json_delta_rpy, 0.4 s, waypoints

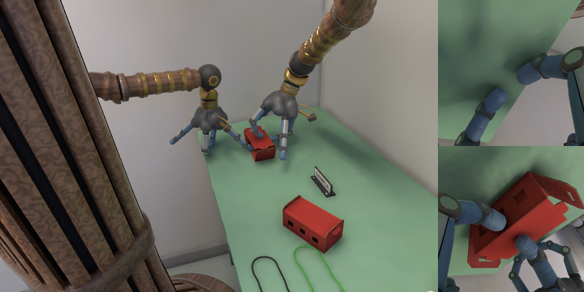R 527 -144 45, -34 34 -88, -61 63 48, 25, tips 0 -22 163, 145 0 159, 0 22 163, -144 0 159. L 442 45 8, -5 13 -99, -93 -37 0, 25, tips 0 23 163, 153 0 150, 0 -22 163, -146 0 157. Base. Camera -263 -547 576, 68 52 -52, 54 -83 -13

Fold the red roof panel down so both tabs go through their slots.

{"right": {"position": {"x": -2.8, "y": 3.2, "z": 0.1}, "rotation": {"roll": 0.0, "pitch": 0.0, "yaw": -0.1}, "thumb": {"thumb_x": 0.0, "thumb_y": 0.1, "thumb_z": 0.0}, "index": {"index_x": 1.5, "index_y": 0.0, "index_z": -0.8}, "middle": {"middle_x": 0.1, "middle_y": -0.4, "middle_z": 0.1}, "ring": {"ring_x": -3.1, "ring_y": -0.1, "ring_z": -3.0}}, "left": {"position": {"x": -2.2, "y": 1.5, "z": -4.3}, "rotation": {"roll": 2.7, "pitch": 1.4, "yaw": -0.2}, "index": {"index_x": -4.5, "index_y": 0.1, "index_z": 3.0}, "middle": {"middle_x": 0.3, "middle_y": -0.6, "middle_z": -0.1}, "ring": {"ring_x": 0.7, "ring_y": 0.0, "ring_z": 0.1}}, "base": {"forward": -0.2, "left": -0.1, "turn_left": 0.0}}
